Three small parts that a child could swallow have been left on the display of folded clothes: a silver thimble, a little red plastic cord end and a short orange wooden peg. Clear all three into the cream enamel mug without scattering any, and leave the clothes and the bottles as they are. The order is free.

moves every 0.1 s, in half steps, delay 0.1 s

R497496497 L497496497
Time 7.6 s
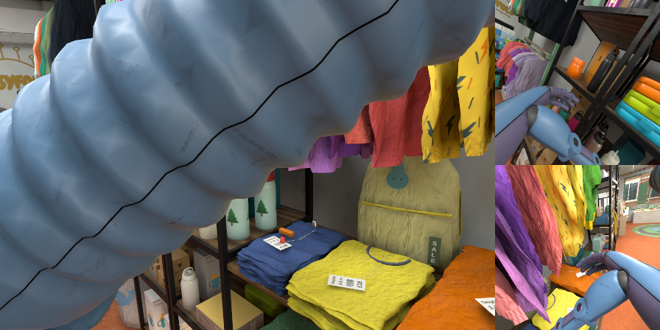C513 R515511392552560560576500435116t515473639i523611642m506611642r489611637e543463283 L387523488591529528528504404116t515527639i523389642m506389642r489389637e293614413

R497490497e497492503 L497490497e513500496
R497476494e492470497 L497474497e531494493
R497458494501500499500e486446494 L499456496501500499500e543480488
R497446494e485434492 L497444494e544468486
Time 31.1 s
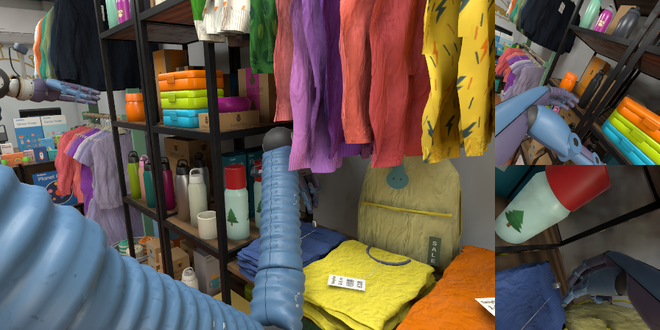C513 R543583472531595491540496591020t515524644i524559643m506559642r491531570e504605356 L388498488591529528528504404116t515527639i523389642m506389642r489389637e315594405

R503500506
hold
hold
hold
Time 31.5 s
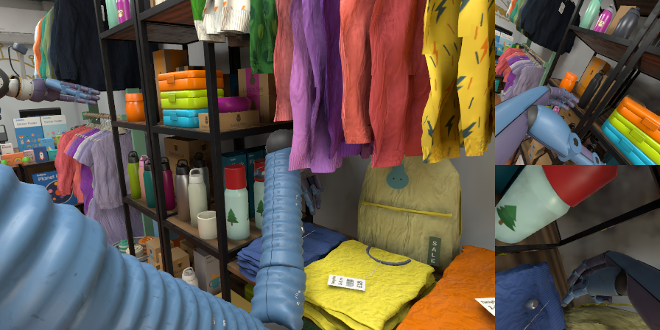C513 R545585473531595491540495591020t515524644i524559643m506559642r491531570e504604357 L387498488591529528528504404116t515527639i523389642m506389642r489389637e315594405

R485498490t500498500i500502500m500502500
R471500478t500495500i500505500m500505500
R460508469t500494500i500505500m500506500
R459516467t500496500m500504500
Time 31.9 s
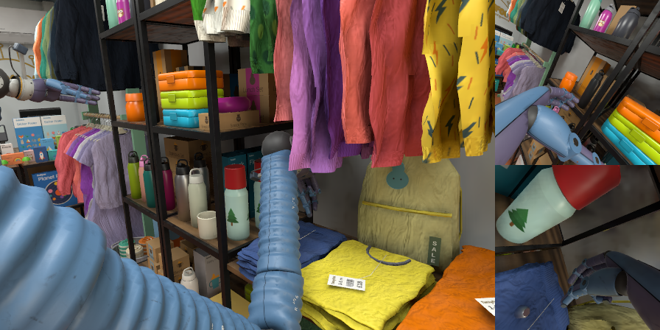C513 R541585471532594491540495591027t515521644i524562642m506562642r491531570e503606355 L388498488591529528528504404116t515527639i523389642m506389642r489389637e315594405

R470530476
R486536488
R494530497
R497522497
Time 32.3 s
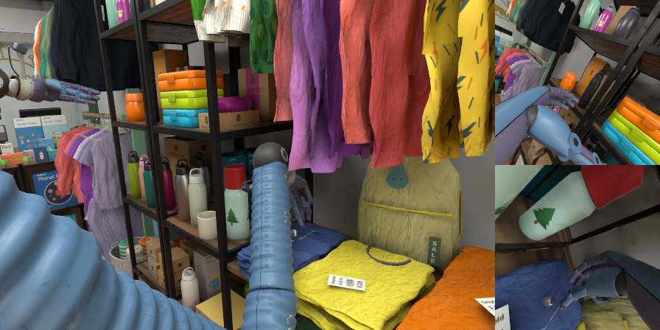C513 R536592467532594491540495591032t515518644i524564643m506565642r491531570e500611350 L387498488591529528528504404116t515527639i523389642m506389642r489389637e315594405

R499512499
R499506499501500499500
hold
hold
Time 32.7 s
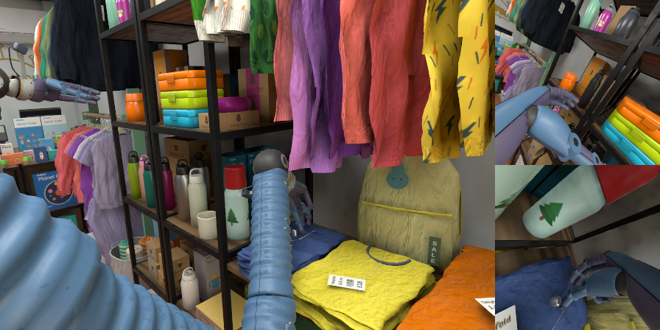C513 R536596467532594492540495591032t515518644i524564643m506565642r491531570e499612348 L388498488591529528528504404116t515527639i523389642m506389642r489389637e315594405

hold
R499476499
R496456496500498500500
R481442482500494500500
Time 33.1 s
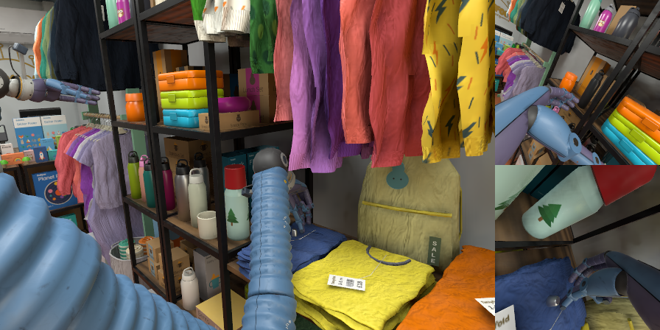C513 R536593467532594492540494591032t515518644i524564643m506565642r491531570e499612348 L388498488591529528528504404116t515527639i523389642m506389642r489389637e315594405

R464444468500490500500
R460462463500488500500
R463482466499490501500
R478494479
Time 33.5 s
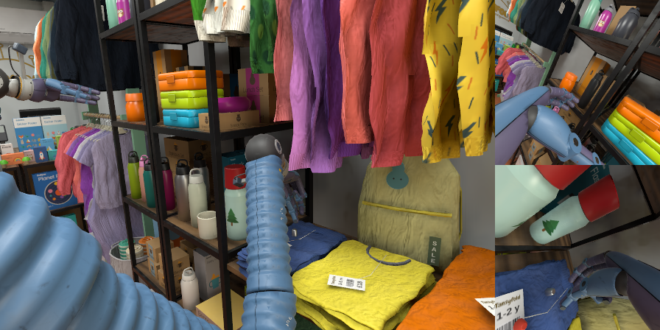C513 R530585461533594494533494594032t515518644i524564643m506565642r491531570e501611348 L387498488591529528528504404116t515527639i523389642m506389642r489389637e315594405

R490498493
hold
hold
R500506500
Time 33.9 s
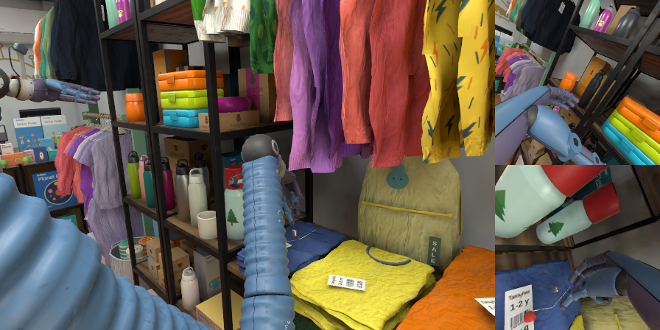C513 R528585459532594494532495594032t515518644i524564643m506565642r491531570e500612346 L388498488591529528528504404116t515527639i523389642m506389642r489389637e315594405

R501518501
R501530504501498499500
R501534504
R499530501
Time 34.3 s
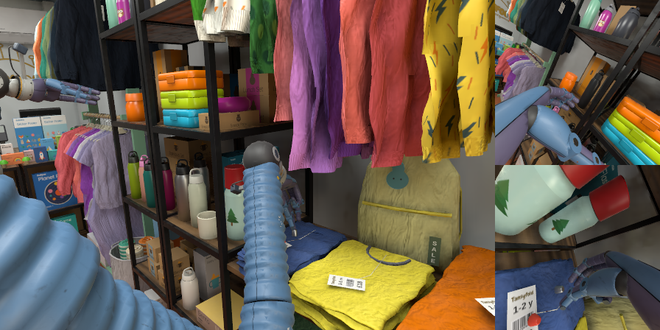C513 R528590460533594494532495595032t515518644i524564643m506565642r491531570e499614344 L388498488591529528528504404116t515527639i523389642m506389642r489389637e315594405

R499524499
R499514499
R499506499
R499500499
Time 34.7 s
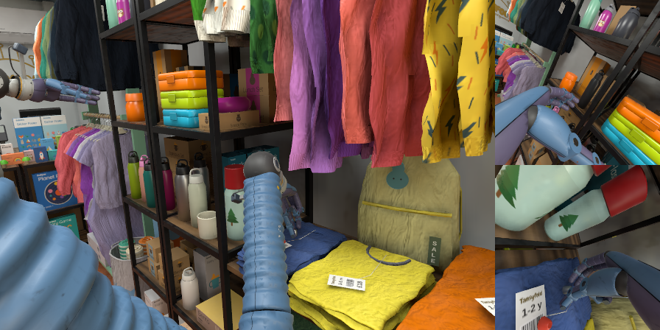C513 R528595461533594495532495595032t515518644i524564643m506565642r491531570e498616342 L388498488591529528528504404116t515527639i523389642m506389642r489389637e315594405

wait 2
Rt500502500i500497500m500498500
Rt500505500i500494500m500495500
Rm500495500
Rt500505500i500494500m500495500
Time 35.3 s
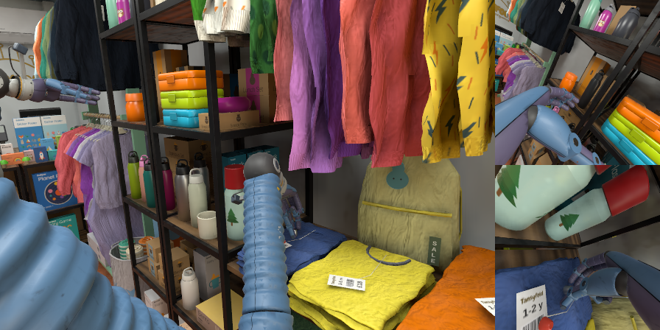C513 R528596461533594495532494595027t515520644i524562643m506563642r491531570e498616341 L388498488591529528528504404116t515527639i523389642m506389642r489389637e315594405

Rt500505500i500494500m500495500
Rt500505500i500494500m500495500
Rt500504500i500494500m500495500
Rt500504500i500494500m500495500
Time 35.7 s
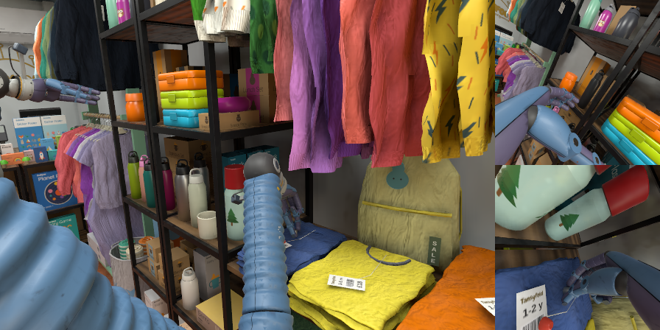C513 R528596461533594495532494595014t515526644i524554643m506556642r491531570e498616341 L388498488591529528528504404116t515527639i523389642m506389642r489389637e315594405

Rt500499500i500494500m500498500
Rt500503500i499498499m500499499
Rt500508500i499499498m500498498r500501497
Rr500500496
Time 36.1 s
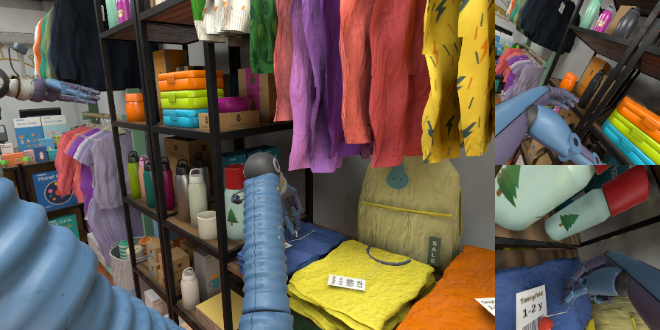C513 R528596461533594495532494595010t515526644i524549643m506554643r491531570e498616341 L388498488591529528528504404116t515527639i523389642m506389642r489389637e315594405

Ri500498499m500496498r500500496
Rm500495498r500501496
Rt500503500r500501496
Rt500502500m500496499
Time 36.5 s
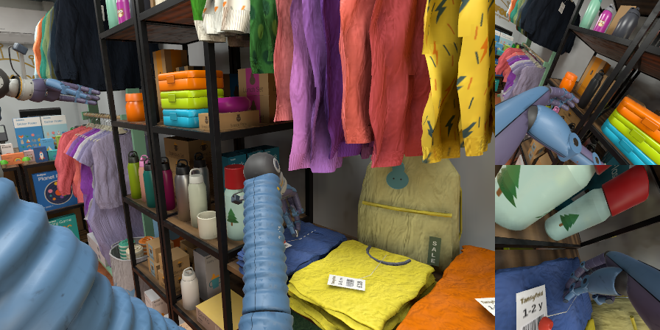C513 R528596461533594495532494595006t515530645i524549642m506554642r491532565e498616341 L388498488591529528528504404116t515527639i523389642m506389642r489389637e315594405

Rr500501498
hold
R499490499i499500500
R497480497
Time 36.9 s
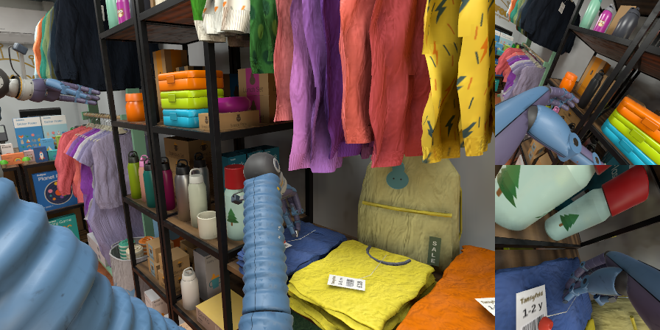C513 R528596461533594495532494595007t515529645i524548642m506554643r491533562e498616341 L388498488591529528528504404116t515527639i523389642m506389642r489389637e315594405

R497462497
R492446494501500499500
R468440475510496499500
R442446453516494499500
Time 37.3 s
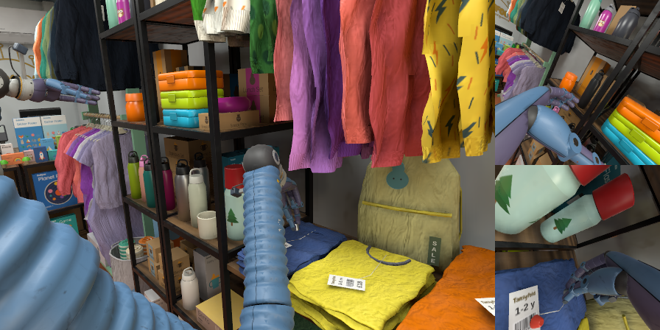C513 R528589460533594495532494595008t515529645i523549642m506554643r491534562e499614344 L388498488591529528528504404116t515527639i523389642m506389642r489389637e315594405

R421464439521492499500
R410480436523492498500t499506499i501500500
R406494437521492499500m500495497
R406498440520494501500t499507500r500501499
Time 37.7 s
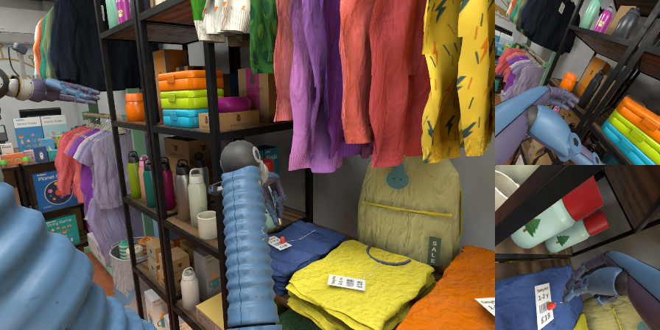C513 R513582450534594511526480594008t515528644i523549642m506554643r491534562e494621334 L387498488591529528528504404116t515527639i523389642m506389642r489389637e315594405

R403500443518494499500t500505500i499497499r500501498
R401500447518496499500
R398498458514496500500t500504500i499498500
R395498472511496500500t499505500e447524473
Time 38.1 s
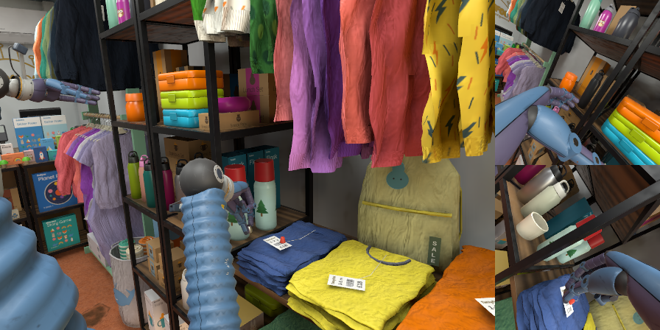C513 R493582439534591526522466591007t515529644i523548642m507554643r491535560e483629321 L388498488591529528528504404116t515527639i523389642m506389642r489389637e315594405

R395498496511498500500i500500499e445520497
R399498521510500502500t499504500i500501500m499496498r500500501e439516519
R411496551507500502500t500504500r500499502
R424494571i500499500m500495498e458496569
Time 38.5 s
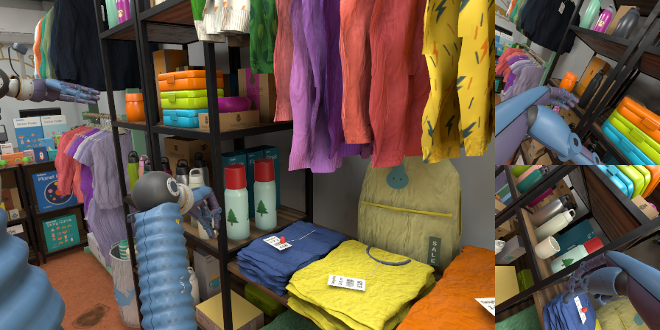C513 R471582438533588534521459589007t515529644i523548641m506554643r491535560e471634319 L387498488591529528528504404116t515527639i523389642m506389642r489389637e315594405

R445494587500500503500i500499500e491482585
R463492598498500504500e512470592
R484490603498502507500t499505500e504468592
R499490605498502507500t499506500i500499499r500501499
